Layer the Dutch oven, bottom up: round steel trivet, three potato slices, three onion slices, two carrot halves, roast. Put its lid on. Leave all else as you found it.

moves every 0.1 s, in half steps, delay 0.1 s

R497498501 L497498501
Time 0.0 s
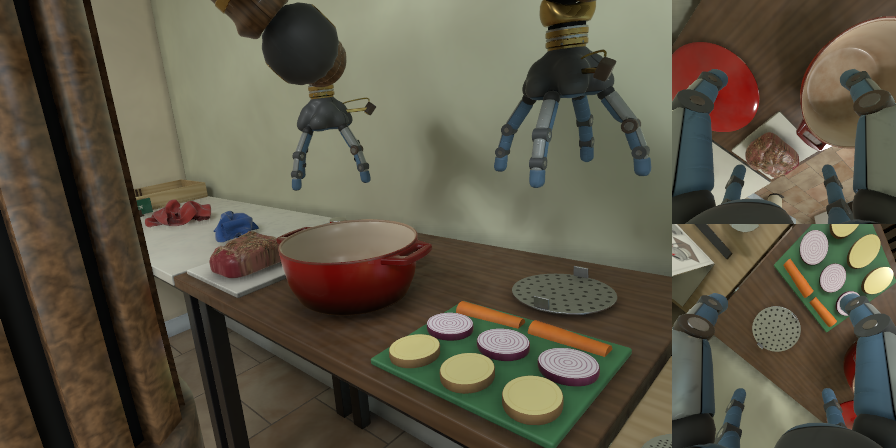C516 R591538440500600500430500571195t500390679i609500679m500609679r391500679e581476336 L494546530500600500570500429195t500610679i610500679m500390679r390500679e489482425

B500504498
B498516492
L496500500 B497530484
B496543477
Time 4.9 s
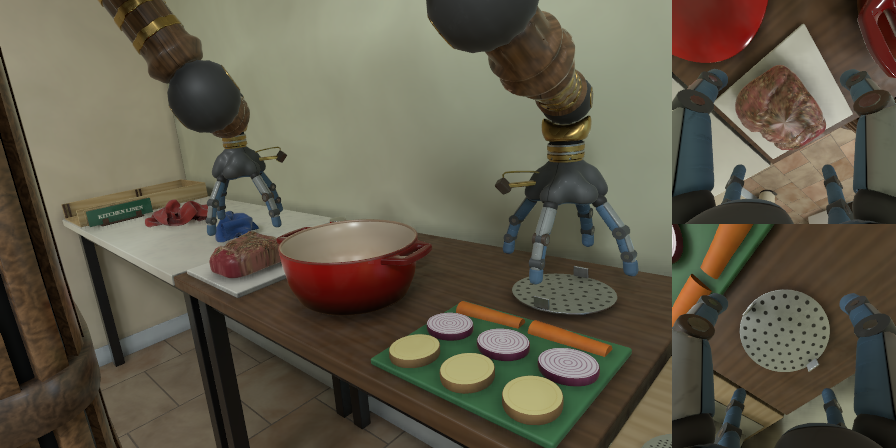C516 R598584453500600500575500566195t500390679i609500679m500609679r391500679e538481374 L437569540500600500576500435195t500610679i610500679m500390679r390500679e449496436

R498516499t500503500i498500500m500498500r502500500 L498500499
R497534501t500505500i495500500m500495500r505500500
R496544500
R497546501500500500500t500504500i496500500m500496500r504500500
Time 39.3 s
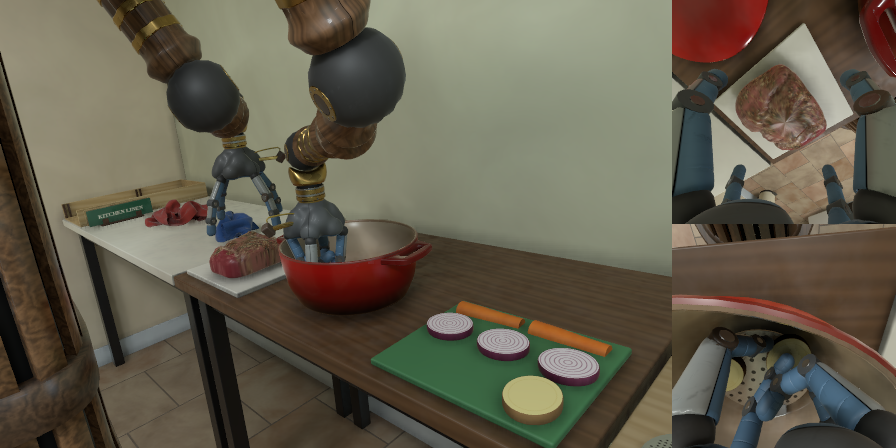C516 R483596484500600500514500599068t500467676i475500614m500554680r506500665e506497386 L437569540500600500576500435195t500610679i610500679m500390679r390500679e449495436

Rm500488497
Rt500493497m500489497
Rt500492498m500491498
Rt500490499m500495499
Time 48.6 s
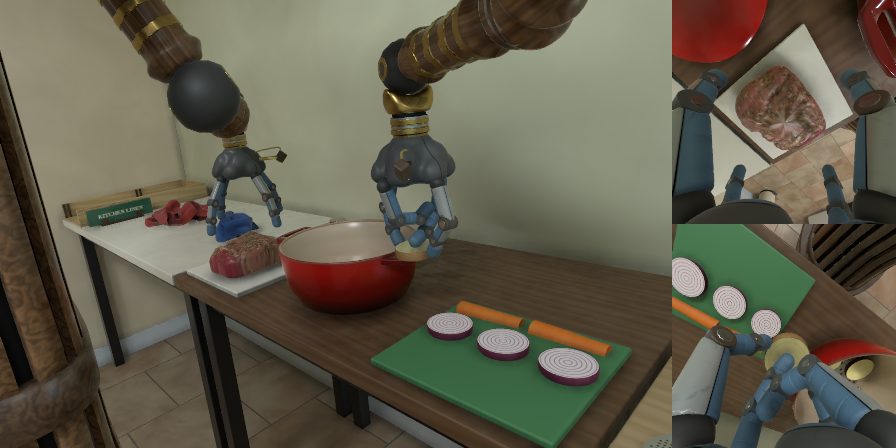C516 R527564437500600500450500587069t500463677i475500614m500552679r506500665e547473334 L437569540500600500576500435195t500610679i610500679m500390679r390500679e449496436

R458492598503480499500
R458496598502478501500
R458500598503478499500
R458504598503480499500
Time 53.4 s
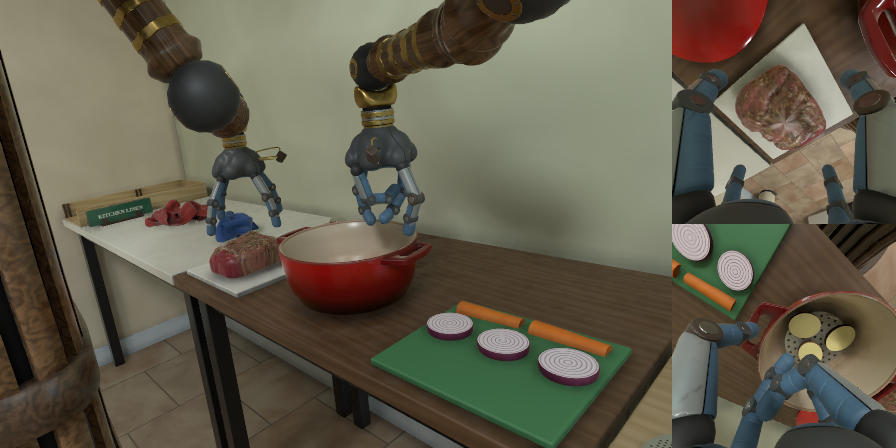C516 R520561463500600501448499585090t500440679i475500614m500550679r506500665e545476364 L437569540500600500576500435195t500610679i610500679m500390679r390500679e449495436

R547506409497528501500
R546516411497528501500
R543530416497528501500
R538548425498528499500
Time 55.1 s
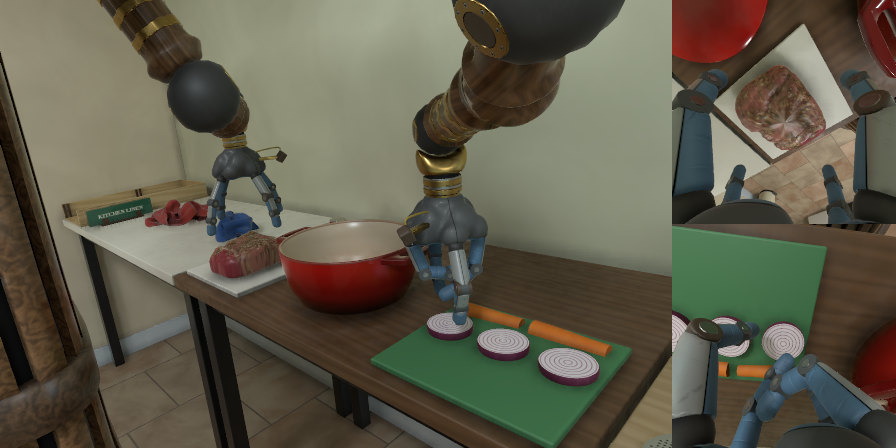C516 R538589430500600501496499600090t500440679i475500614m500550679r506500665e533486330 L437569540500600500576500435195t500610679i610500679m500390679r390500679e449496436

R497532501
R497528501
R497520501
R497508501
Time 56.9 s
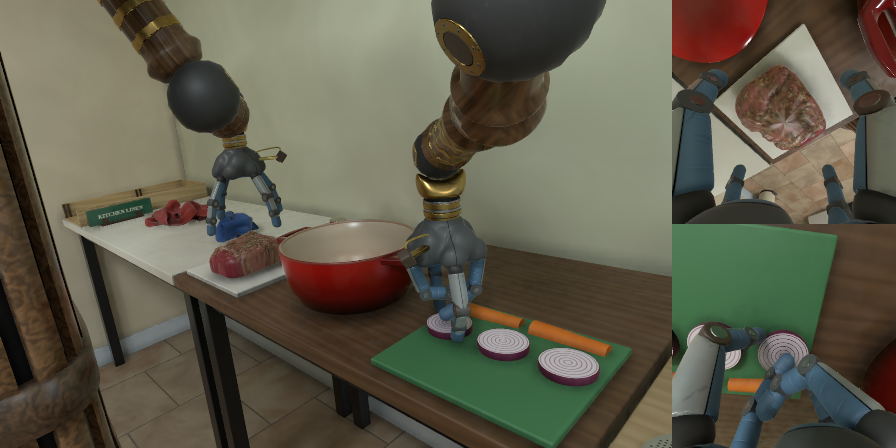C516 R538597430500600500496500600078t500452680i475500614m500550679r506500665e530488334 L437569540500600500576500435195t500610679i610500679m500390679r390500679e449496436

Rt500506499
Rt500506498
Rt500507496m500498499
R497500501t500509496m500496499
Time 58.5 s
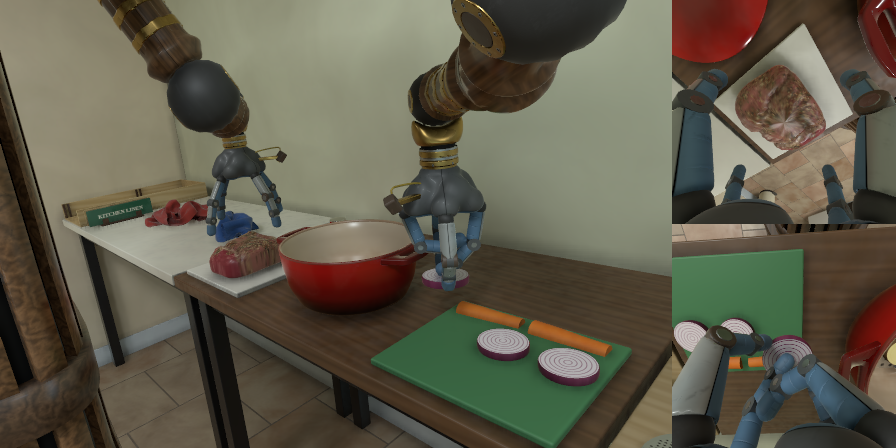C516 R538574431500600500515499599069t500463676i475500614m501552679r506500665e532486328 L437569540500600500576500435195t500610679i610500679m500390679r390500679e449495436

R465420539498532499500
R451440559498530499500
R438464572500530500500e476530579
R432484578500532500500e468530584
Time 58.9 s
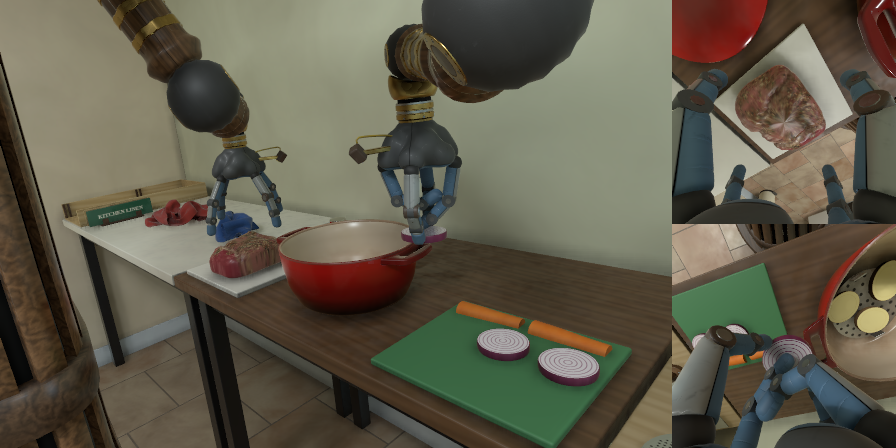C516 R530558441500600500538500592069t500463676i475500614m501552679r506500665e529490335 L437569540500600500576500435195t500610679i610500679m500390679r390500679e449495436

R431498580500532500500e462530587
R432504578500530500500
R435520573501530498500
R441538567501530498500
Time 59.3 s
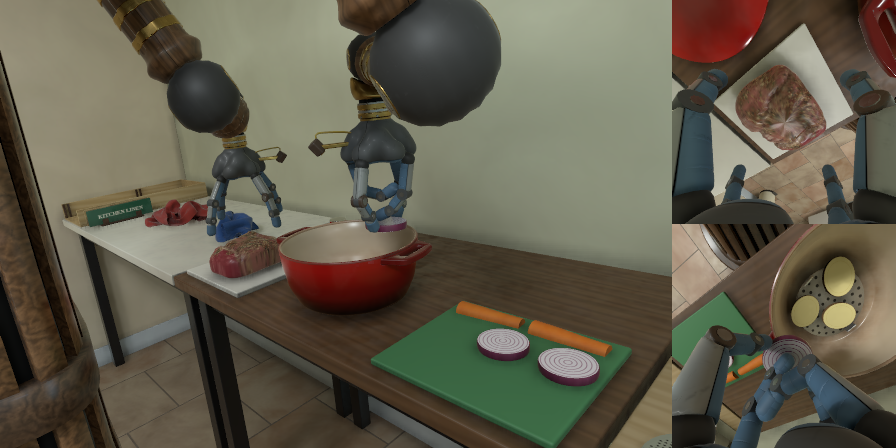C516 R515558458499600499560501580069t500463676i475500614m501552679r506500665e521496353 L437569540500600500576500435195t500610679i610500679m500390679r390500679e449496436

R455564552503530499500e460514548
R471584534504530498500e462514528
R484594516504530498500e463516515
R495594504503526499500
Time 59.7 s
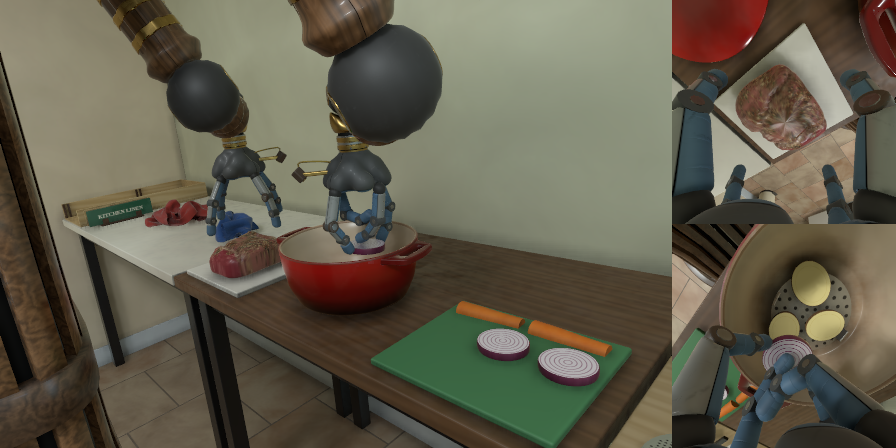C516 R506574469500600498577501564069t500463676i475500614m501552679r507500665e511500365 L437569540500600500576500435195t500610679i610500679m500390679r390500679e449495436

R501578498503516499500
R499560497
R501540498
R501522498
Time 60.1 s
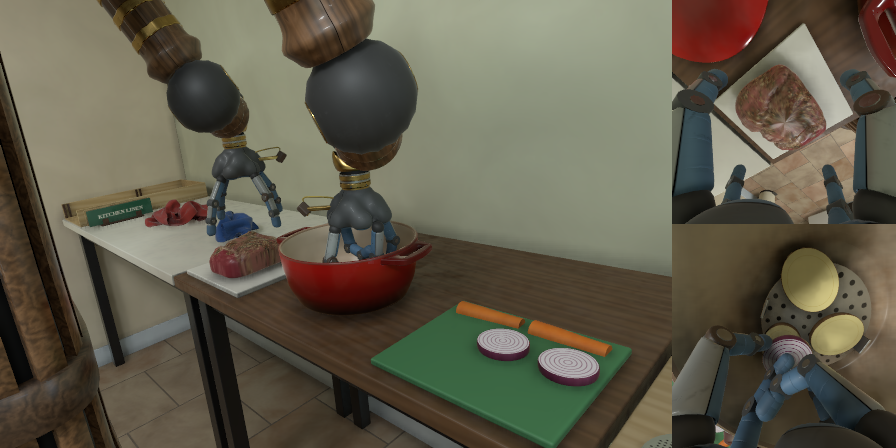C516 R506590469500600499583501555069t500463676i475500614m501552679r506500665e505502367 L437569540500600500576500435195t500610679i610500679m500390679r390500679e449496436

R499508497
R499502497
hold
hold
Rt500489500m498497500
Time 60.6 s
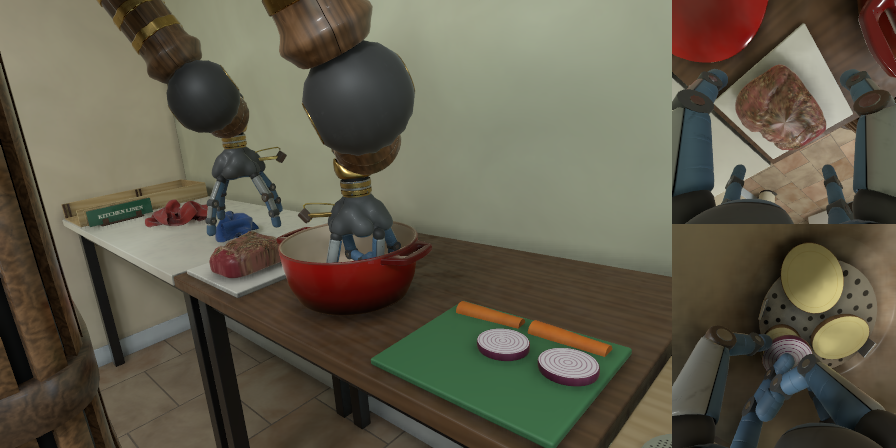C516 R506592469500600499583500556069t500463676i475500614m501552679r506500665e505502367 L437569540500600500576500435195t500610679i610500679m500390679r390500679e449496436

Rt500490499m498495500
Rm497494500
Rt500488500m499498500
Rt500490501m500501500
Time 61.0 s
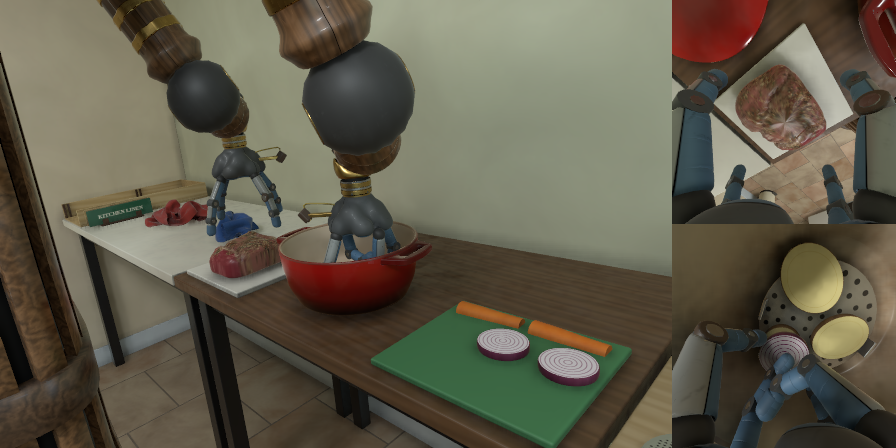C516 R506592469500600500583500556074t500454676i475500614m499547679r506500665e505502367 L437569540500600500576500435195t500610679i610500679m500390679r390500679e449496436

Rt500493501m501503500
Rt500497502
Rt500497502
Rt500497502
Rt500497501m501500500
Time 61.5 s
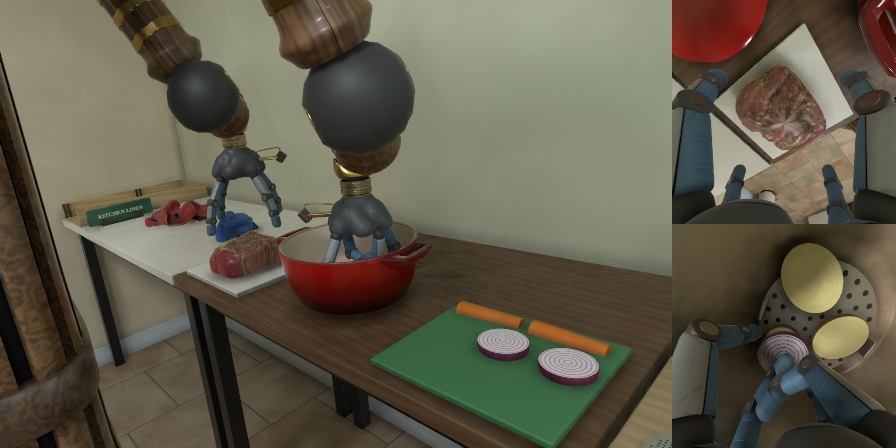C516 R506592469500600500583500556088t500442678i475500614m499550679r506500665e505502367 L437569540500600500576500435195t500610679i610500679m500390679r390500679e449496436

hold
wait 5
R500480496
R500456496500498500500e512496491
R503432490500490500500e522492487
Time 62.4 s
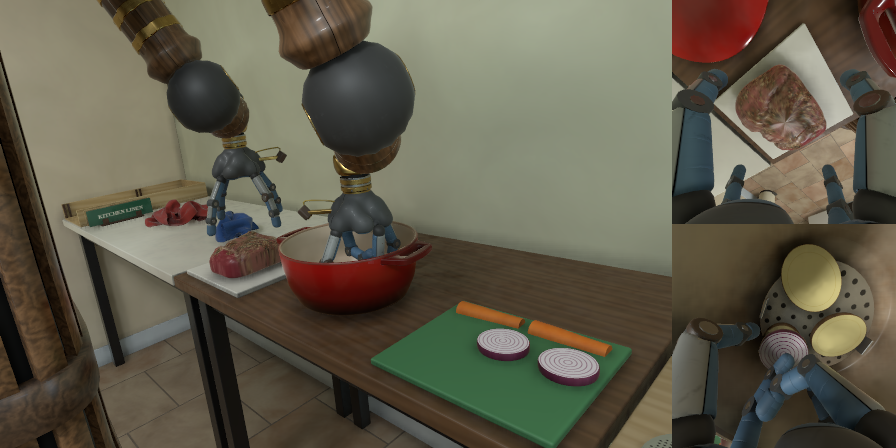C516 R506589469500600500583500556089t500441679i475500614m500550679r506500665e505502366 L437569540500600500576500435195t500610679i610500679m500390679r390500679e449496436

R512416484500480500500e529490482
R525412470500474500500e537488473
R536418456500470500500e543484463
R548436440497468501500e546482451
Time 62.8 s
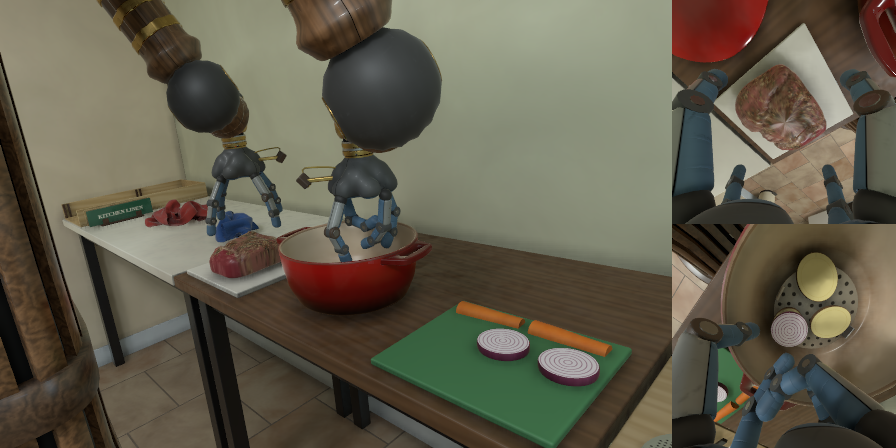C516 R510571464500600501573499569089t500441679i475500614m500550679r506500665e510501361 L437569540500600500576500435195t500610679i610500679m500390679r390500679e449496437

R558458427497468501500e548478440
R563484421497468501500e548474431
R567502419497466501500
R567514419497466501500
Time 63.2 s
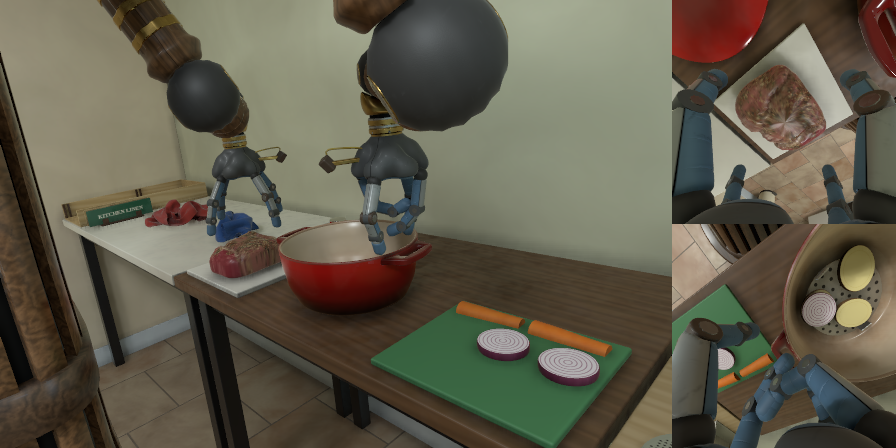C516 R523564449500600501553499585089t500441679i475500614m500550679r507500665e519497346 L437569540500600500576500435195t500610679i610500679m500390679r390500679e449495437

R563524421497468501500
R562532423499468502500
R560538427500468500500
R557546429498468499500
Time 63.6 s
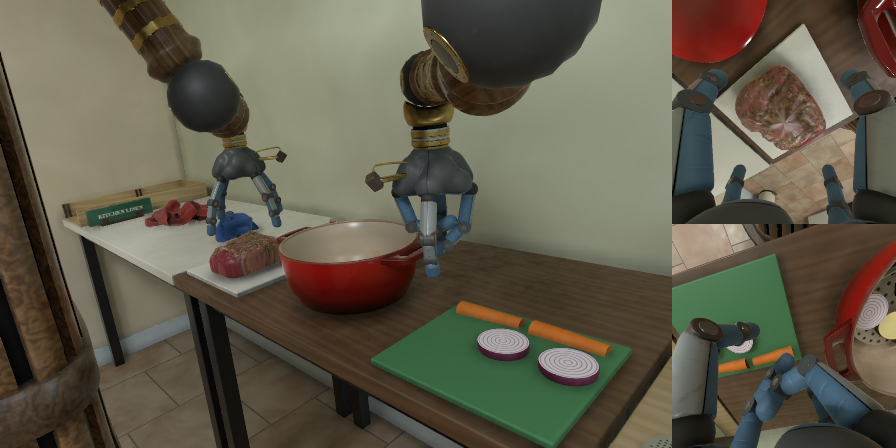C516 R537570432500600500530500595089t500441679i475500614m500550679r506500665e528489330 L437569540500600500576500435195t500610679i610500679m500390679r390500679e449495437

R555550432497468501500
R551552438499470502500
R547550442500472500500
R533538457501480498500
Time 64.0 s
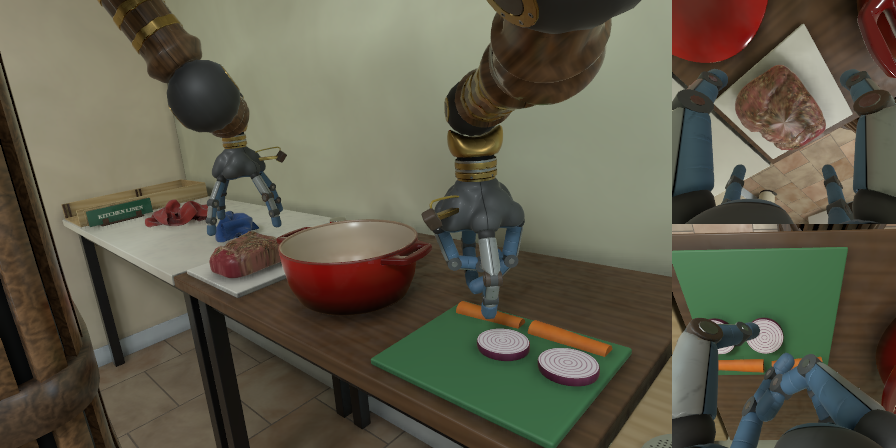C516 R551584416500600500503500600089t500441679i475500614m500550679r506500665e534481318 L437569540500600500576500435195t500610679i610500679m500390679r390500679e449495437

R520524470500486500500
R509510485
hold
R496498502
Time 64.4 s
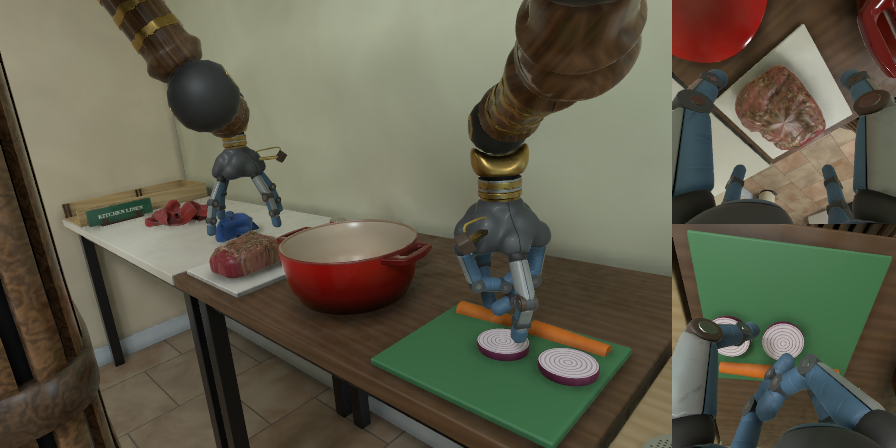C516 R555587411500600500497500600089t500441679i475500614m500550679r506500665e535479316 L437569540500600500576500435195t500610679i610500679m500390679r390500679e449495436

hold
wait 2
R495498501
hold
R496498502
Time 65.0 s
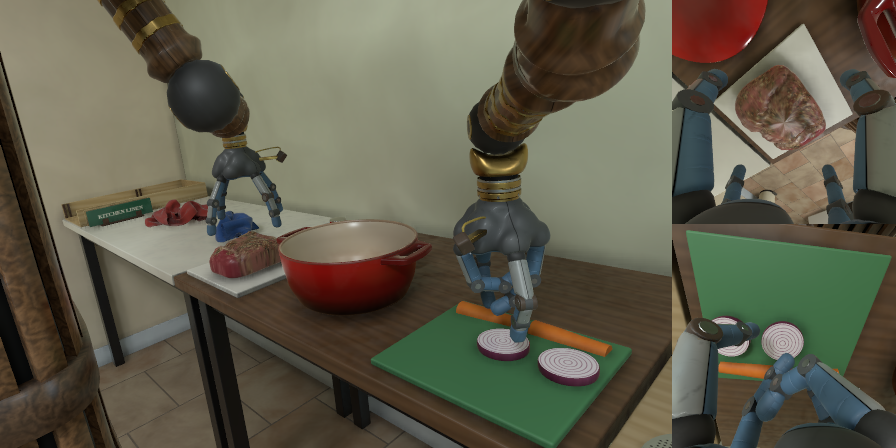C516 R554587412500600500497500600089t500441679i475500614m500550679r506500665e535480316 L437569540500600500576500435195t500610679i610500679m500390679r390500679e449495436

hold
hold
hold
R498512499
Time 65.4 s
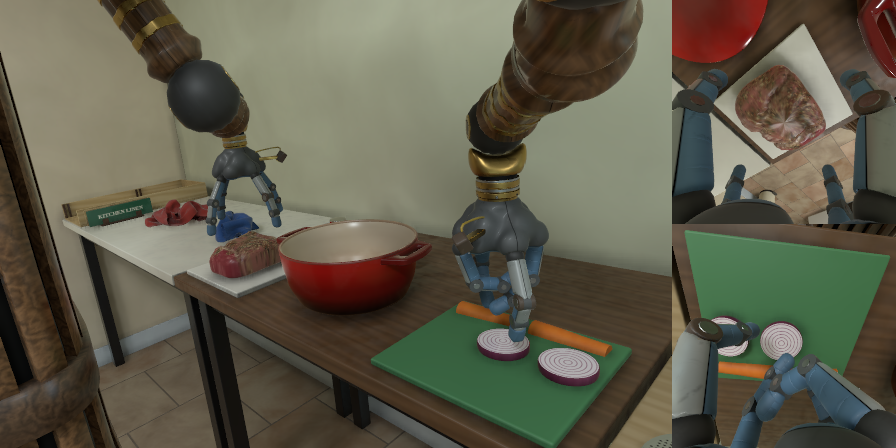C516 R554587412500600500497500600089t500441679i475500614m500550679r506500665e535480317 L437569540500600500576500435195t500610679i610500679m500390679r390500679e449495436

R498528499501498498500
R498534499
R499532497
R499526497
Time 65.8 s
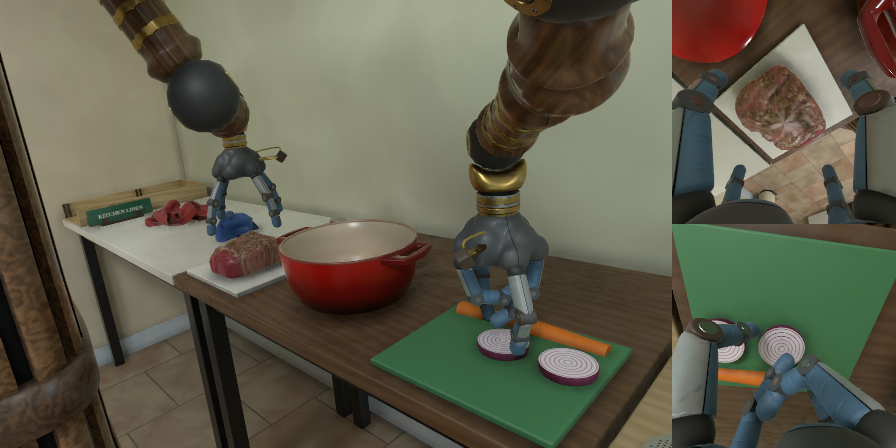C516 R554594412500600500496500600089t500441679i475500614m500550679r506500665e534481318 L437569540500600500576500435195t500610679i610500679m500390679r390500679e449495436

R498518499
R498508499
hold
hold
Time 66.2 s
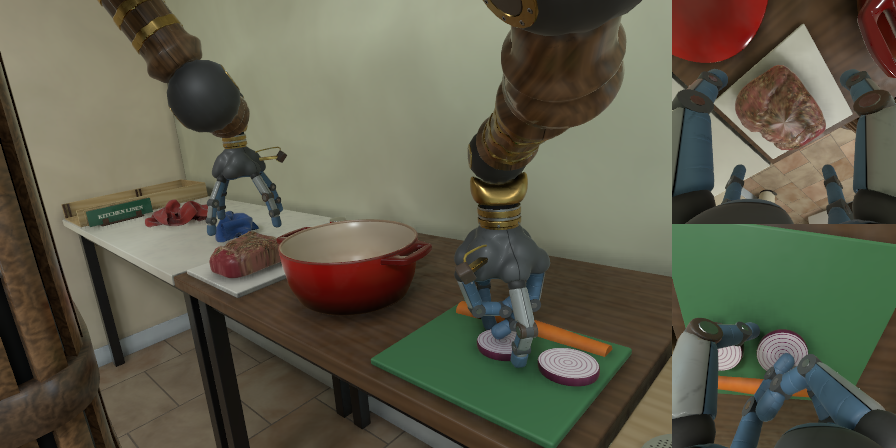C516 R554597412500600500496500600089t500441679i475500614m500550679r506500665e533483319 L437569540500600500576500435195t500610679i610500679m500390679r390500679e449495436

Rt500510501
hold
Rt500511501
Rt500512499
Rt500510499
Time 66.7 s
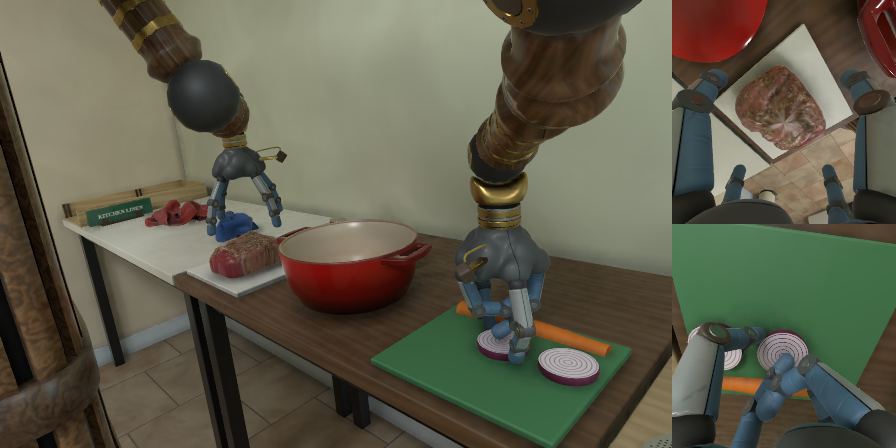C516 R554597411500600500496500600079t500451680i475500614m500550679r506500665e533483319 L437569540500600500576500435195t500610679i610500679m500390679r390500679e449495436

hold
Rt500506499
Rt500508498
Rt500510496m499497499
Rt500510496m499495499
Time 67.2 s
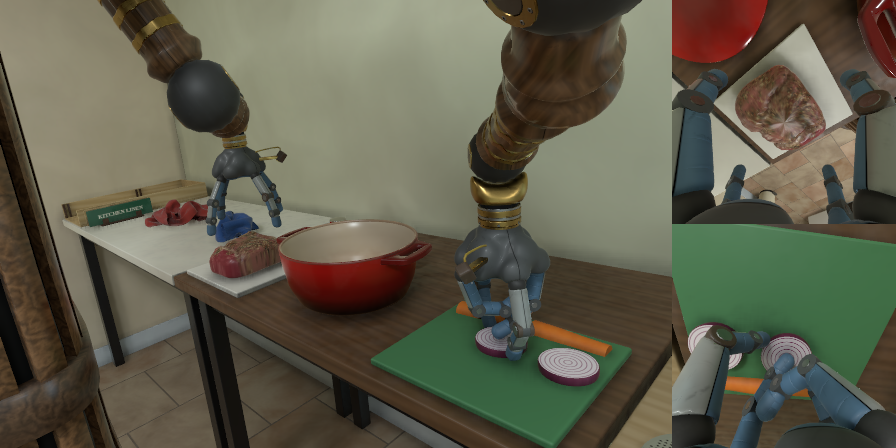C516 R554597411500600500496500600072t500460679i475500614m500552679r506500665e533483319 L437569540500600500576500435195t500610679i610500679m500390679r390500679e449495436

R497500501t500509495m499492498
Rt500506496m499489497
hold
hold
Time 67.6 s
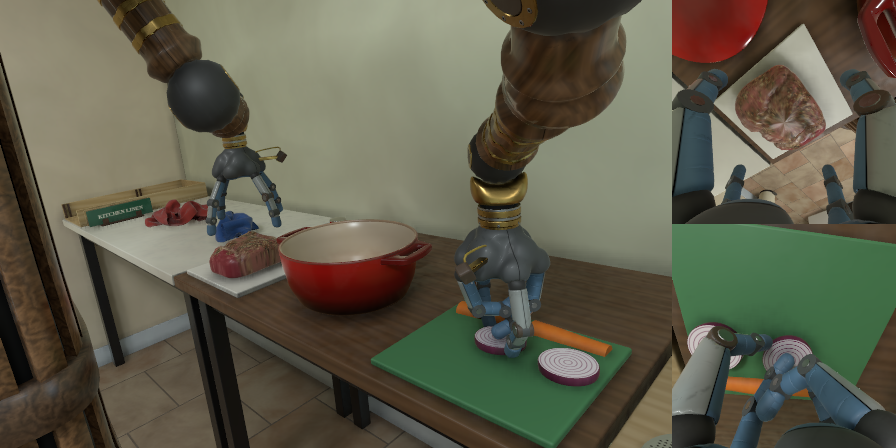C516 R554597412500600500496500600070t500464677i475500614m500553679r506500665e533483319 L437569540500600500576500435195t500610679i610500679m500390679r390500679e449495436

R497488501e511494502
R495474504
R486454512
R476438521500502500500
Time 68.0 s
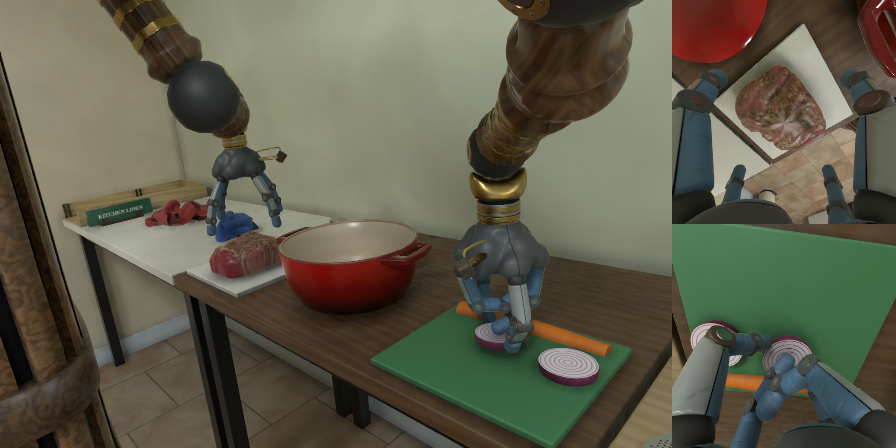C516 R554595412500600500496500600069t500464676i475500614m499552679r506500665e534481319 L437569540500600500576500435195t500610679i610500679m500390679r390500679e449496436

R468426530500504500500
R460418539500504500500
R451420547499504502500
R445428553499504502500
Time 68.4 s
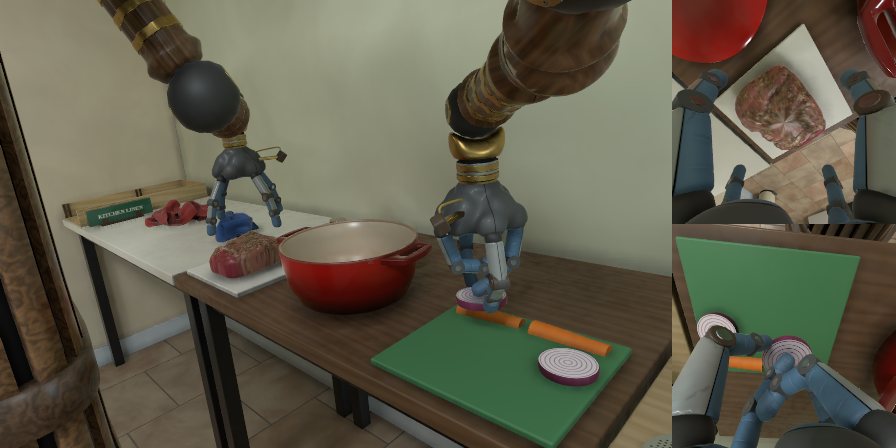C516 R548579418501600501498499600069t500464676i475500614m499552679r506500665e536480318 L437569540500600500576500435195t500610679i610500679m500390679r390500679e449496436

R438444561498504499500
R432456567500504500500
R427468571500504500500
R426478572500504500500
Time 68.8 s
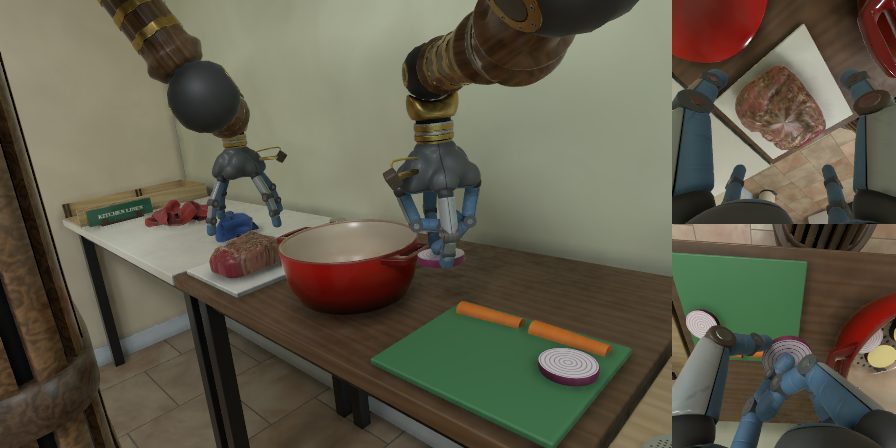C516 R535566431500600500502500600069t500464676i475500614m499552679r507500665e536483328 L437569540500600500576500435195t500610679i610500679m500390679r390500679e449496436

R424488573500504500500
R425494574500504500500e480522579
R425496574500504500500e478520580
R425498571501504498500e473520580
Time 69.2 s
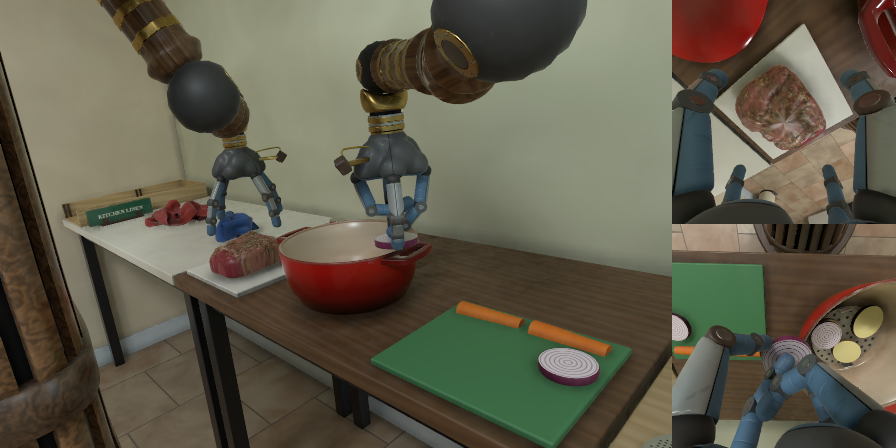C516 R518563448500600500505500600069t500464676i475500614m499552679r506500665e532489345 L437569540500600500576500435195t500610679i610500679m500390679r390500679e449496436

R425500571503504499500e470518578
R427502571503504499500e470512578
R427510571503504499500e469508579
R428520569503504499500e467506578
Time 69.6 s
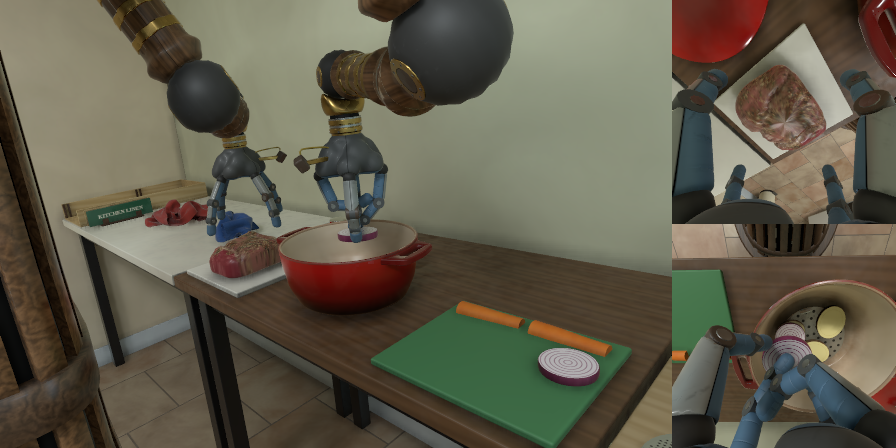C516 R502563464500600499508501600069t500464676i475500614m499552679r506500665e525493363 L437569540500600500576500435195t500610679i610500679m500390679r390500679e449496436

R436538564503504499500e467504571
R443556557503504499500e465502563
R455574543504504500500e466504549
R470584531504504500500
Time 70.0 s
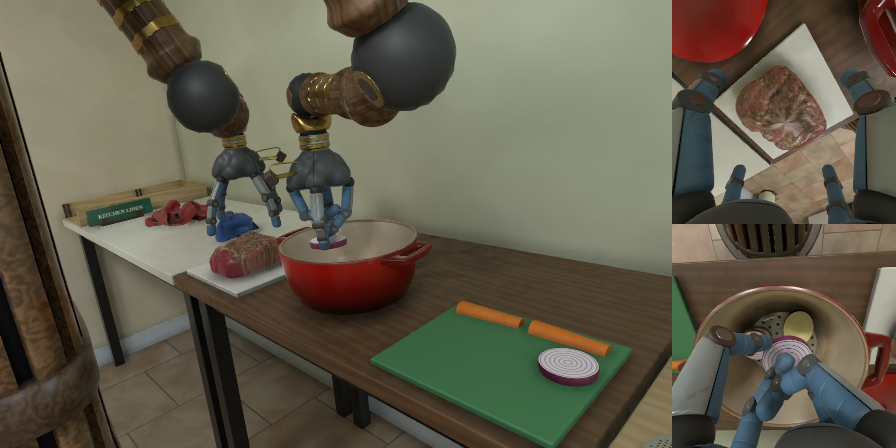C516 R486574480501600499512501599069t500464676i475500614m499552679r507500665e515494383 L437569540500600500576500435195t500610679i610500679m500390679r390500679e449495436

R485576517
R495562504
R500544500
R501526498
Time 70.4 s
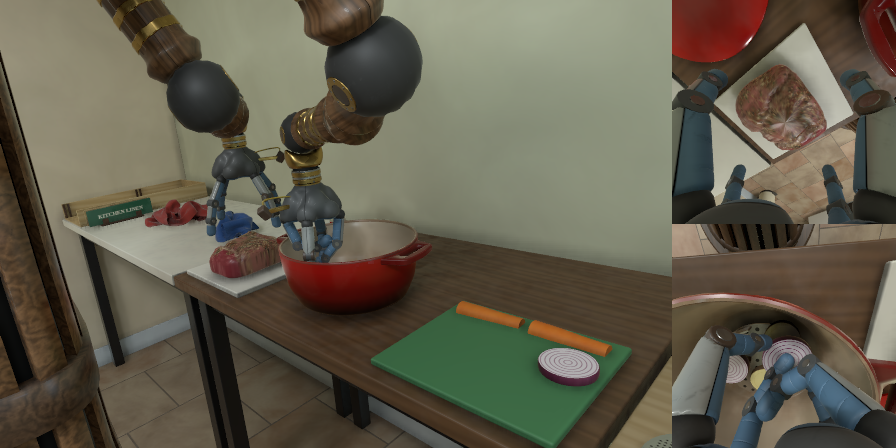C516 R482589484501600499514501599069t500464676i475500614m499552679r506500665e510495387 L437569540500600500576500435195t500610679i610500679m500390679r390500679e449496436

R501510498
R502502497
hold
hold
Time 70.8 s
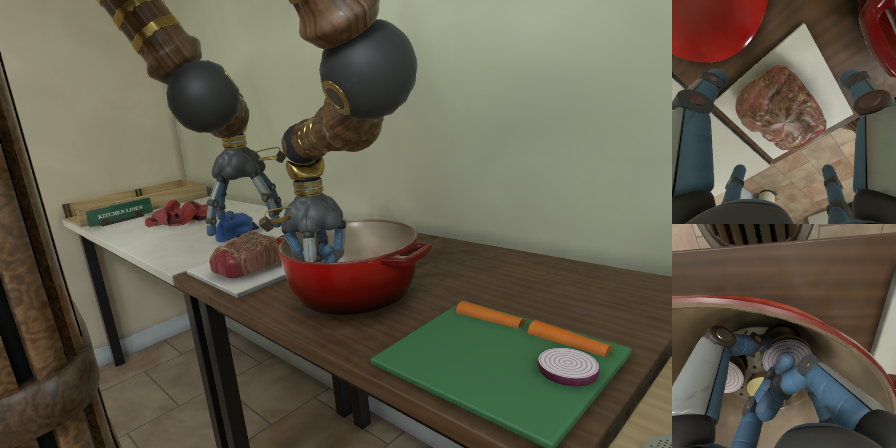C516 R483592484500600500513500599069t500464676i475500614m499552679r506500665e509495386 L437569540500600500576500435195t500610679i610500679m500390679r390500679e449496436

hold
hold
hold
R502498497
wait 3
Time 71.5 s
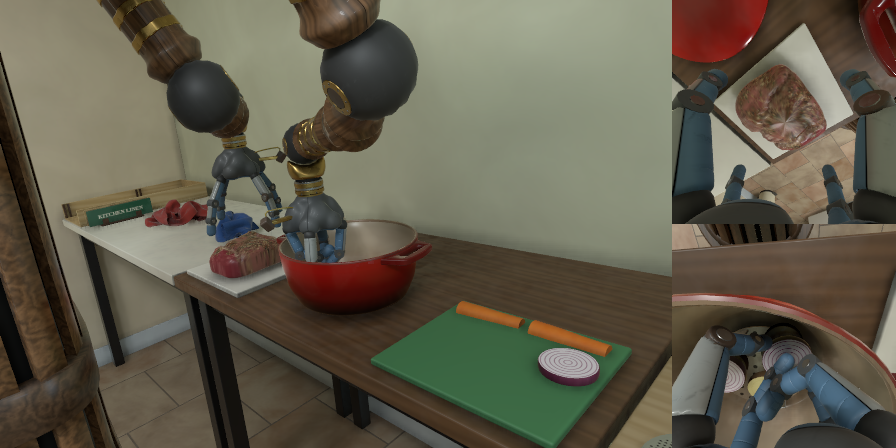C516 R483592483500600500513500599069t500464676i475500614m499552679r506500665e510495386 L437569540500600500576500435195t500610679i610500679m500390679r390500679e449496436

Rt500489500m502495500
Rt500491499m503493500
Rt500492498m504492500
Rt500489500m501497500
Rt500490501m499502500
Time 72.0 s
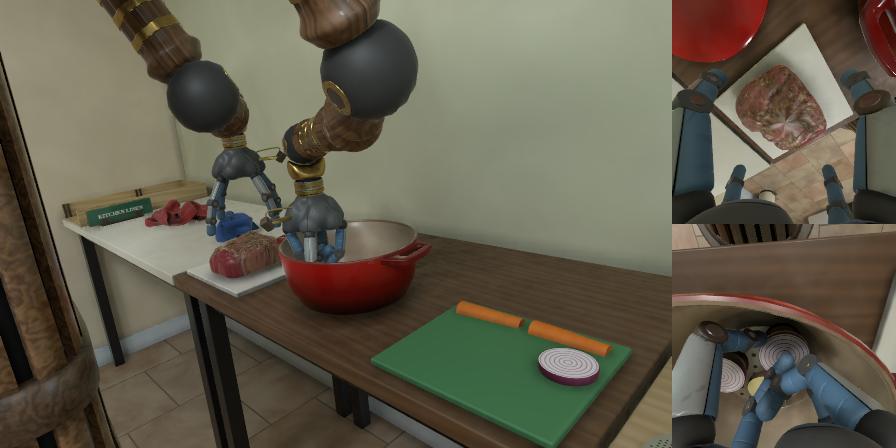C516 R483592483500600500513500599072t500454675i475500614m502546679r506500665e510495386 L437569540500600500576500435195t500610679i610500679m500390679r390500679e449496436

Rt500493502m498504500
Rt500496502
Rt500496502
Rt500496502
Rt500497501
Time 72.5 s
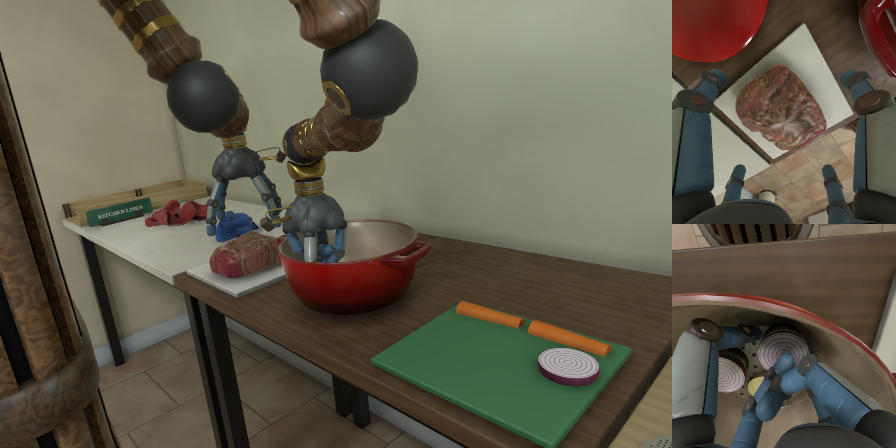C516 R483592483500600500513500599086t500443678i475500614m500549679r506500665e510495386 L437569540500600500576500435195t500610679i610500679m500390679r390500679e449496436

Rt500498501
hold
R499496497
R500480496
R501458494e516494496
R509432489e526492488
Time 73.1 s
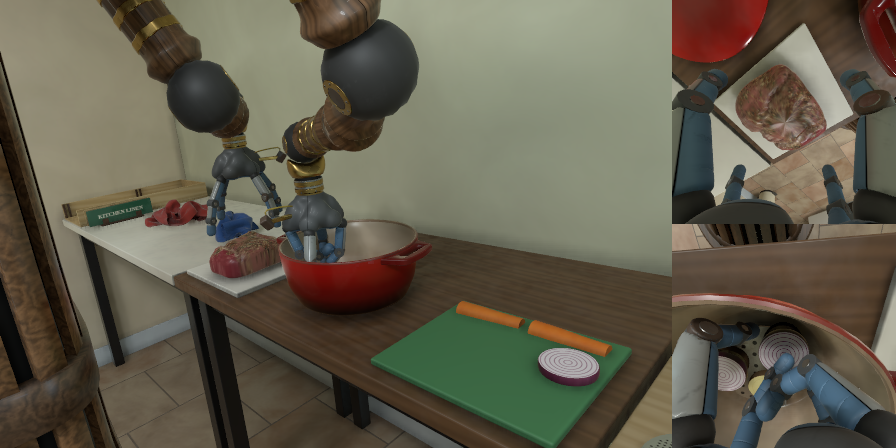C516 R483591483501600500513500599089t500441679i475500614m500549679r506500665e510495385 L437569540500600500576500435195t500610679i610500679m500390679r390500679e449496436

R517416480500498500500e529492478
R529414466499496502500e533494464
R542422453e535496453
R556440438497496501500e536496440
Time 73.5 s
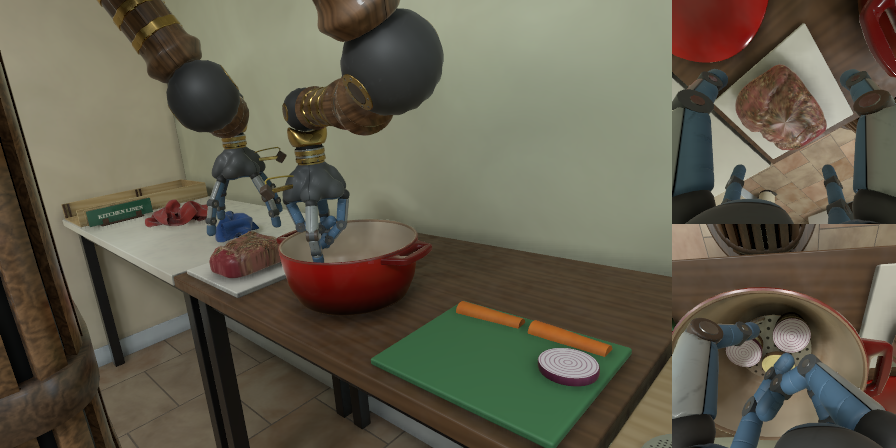C516 R487574479500600501512499599089t500441679i475500614m500549679r506500665e516494379 L437569540500600500576500435195t500610679i610500679m500390679r390500679e449495437

R565458430498496499500e534494432
R570476426498496499500e533494426
R571490424497496501500e531490425
R572496422497496501500e531486425
